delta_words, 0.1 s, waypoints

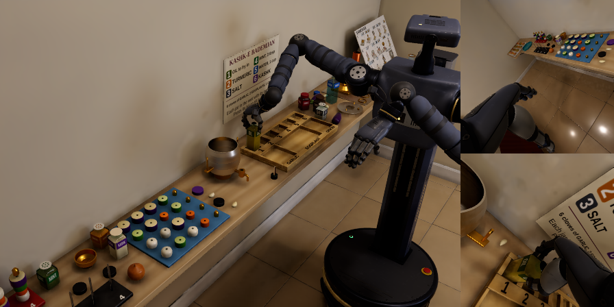R 114 1060 1897, 11 98 16, -79 -1 62, 44, tips 15 17 124, 24 76 126, 6 76 126, -10 43 56, -22 42 51. L 422 825 1302, 0 100 0, 86 0 51, 96, tips 15 12 123, 21 -106 124, 4 -106 125, -13 -107 122, -28 -104 102. Base. Camera 1192, 1 53 85, 100 -1 0

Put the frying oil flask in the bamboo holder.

R right 1 down 1 near 1 tipaway 0 open 5t500497500i500503500m500503500r501500500l501499501 L near 1 tipaway 0
